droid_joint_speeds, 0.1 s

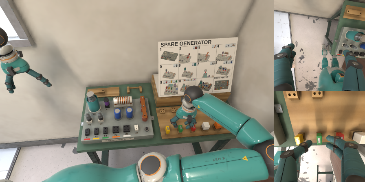R joints 99 130 -74 129 -71 79 -62, 327 -441 893, 0 0 -100, -7 -100 0, 37, tips 0 -28 145, 12 27 147, -12 26 147. L joints 147 71 -84 85 -62 109 -40, 507 216 1109, 0 0 -100, 0 -100 0, 126, tips 0 75 145, 12 -74 147, -12 -74 147. Torso joints 361. Base. Camera -43 -159 1621, 65 -10 -75, -17 -99 -1

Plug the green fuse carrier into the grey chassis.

[-0.05, -0.02, -0.07, 0.03, -0.07, -0.11, 0.02, 0.72, 0.000, 0.016, 0.001, 0.000, -0.020, 0.000, 0.000, -0.026, 0.000, 0.00, 0.00, 0.00, 0.00, 0.00, 0.00, 0.00, 0.00, 0.000, 0.000, 0.000, 0.000, 0.000, 0.000, 0.000, 0.000, 0.000, 0.000, 0.000, 0.000, 0.00]
